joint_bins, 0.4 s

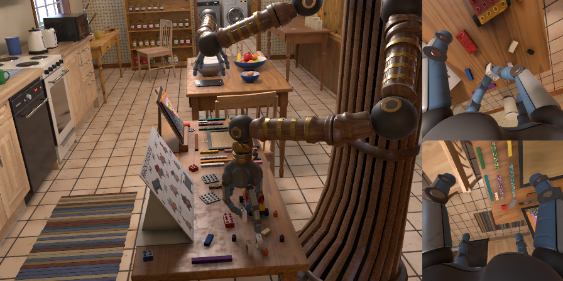R joints 29 66 79 95 -66 -102 -129, 259 -852 1074, 0 0 -100, 98 18 0, 195, tips 0 -110 179, 109 0 179, 0 109 179, -109 0 179. L joints 50 61 -105 99 59 -82 50, 626 199 870, 0 0 -100, -100 9 0, 10, tips 0 15 178, 115 0 177, 0 -15 178, -115 0 177. Torso joints 483. Base. Camera 1150 1199 1598, -36 -85 -39, -91 41 -4

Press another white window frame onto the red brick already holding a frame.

128 128 128 128 128 128 128 255 128 128 128 128 128 128 128 128 128 128 128 128 108 131 131 144 130 118 137 0 128 128 128 128 128 128 128 128 128 128 128 128 128 128 128 128
